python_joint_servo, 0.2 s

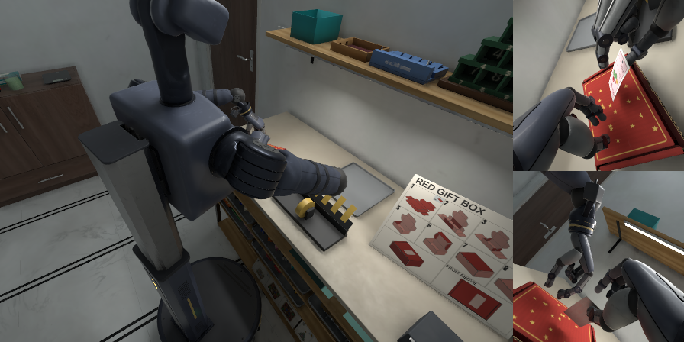R joints 58 16 -108 113 -37 -81 95, 464 98 170, 71 27 -65, 57 32 76, 13, tips 14 27 124, 15 67 125, 7 44 75, -10 40 66, -22 39 59. L joints 49 48 -59 99 74 -63 -21, 520 182 116, -4 9 -99, -48 87 10, 20, tips 15 -29 124, 24 -64 125, 6 -64 125, -10 -40 66, -21 -39 59. Torso joints 780. Base. Camera -228 -477 807, 57 48 -67, 67 -75 2
right.servo_j([1.005, 0.281, -1.880, 1.976, -0.652, -1.417, 1.653])
right.gripper.move(0.013)
right.move_thumb(0.014, 0.027, 0.124)
right.move_index(0.015, 0.067, 0.125)
right.move_middle(0.007, 0.044, 0.075)
right.move_ring(-0.010, 0.040, 0.066)
right.move_little(-0.022, 0.039, 0.059)
left.servo_j([0.854, 0.843, -1.023, 1.733, 1.298, -1.099, -0.361])
left.gripper.move(0.020)
left.move_thumb(0.015, -0.029, 0.124)
left.move_index(0.024, -0.064, 0.125)
left.move_middle(0.006, -0.064, 0.125)
left.move_ring(-0.010, -0.040, 0.066)
left.move_little(-0.021, -0.039, 0.059)
torso.move(0.780)
base.move(0.000, 0.000, 0.000)

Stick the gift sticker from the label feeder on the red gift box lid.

right.servo_j([1.087, 0.287, -1.856, 1.929, -0.518, -1.271, 1.612])
right.move_index(0.015, 0.066, 0.125)
right.move_little(-0.021, 0.040, 0.059)
left.servo_j([0.848, 0.860, -1.018, 1.737, 1.312, -1.097, -0.374])
left.move_thumb(0.014, -0.030, 0.124)
left.move_middle(0.006, -0.064, 0.126)
left.move_little(-0.021, -0.039, 0.060)
